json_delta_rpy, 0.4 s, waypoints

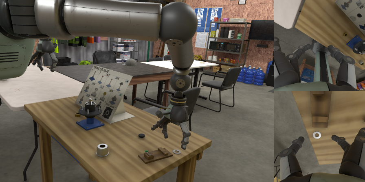R 459 -504 56, -3 -2 -100, 41 91 -3, 79, tips 0 -54 145, 23 103 129, 0 42 145, -23 103 129. L 454 241 236, -1 0 -100, 25 -97 0, 47, tips 0 33 145, 23 -102 129, 0 -32 147, -23 -102 129. Base. Camera -287 -749 459, 84 48 -27, 51 -86 6

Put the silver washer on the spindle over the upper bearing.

{"right": {"position": {"x": 7.7, "y": -15.0, "z": -2.8}, "rotation": {"roll": 1.0, "pitch": -1.4, "yaw": -9.4}, "grip": 0.44, "thumb": {"thumb_x": 0.0, "thumb_y": 13.6, "thumb_z": -7.7}, "index": {"index_x": 0.0, "index_y": 0.2, "index_z": -0.1}, "middle": {"middle_x": 0.0, "middle_y": -10.8, "middle_z": -13.7}, "ring": {"ring_x": 0.0, "ring_y": 0.3, "ring_z": 0.0}}, "left": {"position": {"x": -0.1, "y": -0.1, "z": 0.1}, "thumb": {"thumb_x": 0.0, "thumb_y": 0.4, "thumb_z": 0.0}, "index": {"index_x": 0.0, "index_y": -0.1, "index_z": -0.1}, "middle": {"middle_x": 0.0, "middle_y": -0.4, "middle_z": -0.1}, "ring": {"ring_x": 0.0, "ring_y": -0.1, "ring_z": -0.1}}, "base": {"forward": 0.1, "left": 0.1, "turn_left": 0.0}}
